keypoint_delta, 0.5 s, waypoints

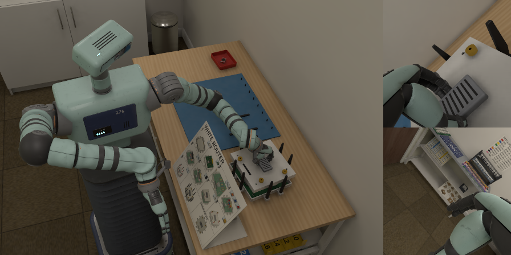R -71 1057 571, 0 100 0, 40 0 -92, 81, tips 13 -10 103, 18 89 104, 3 90 105. L 341 1291 970, 0 100 -3, -91 -1 -41, 38, tips 13 -13 105, 18 -64 105, 3 -64 105. Base. Camera 1405, 2 74 67, 100 -2 0

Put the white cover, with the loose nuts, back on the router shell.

R500500500 L499507501515500506487500493t503467489i499523494m500513496 B500500500
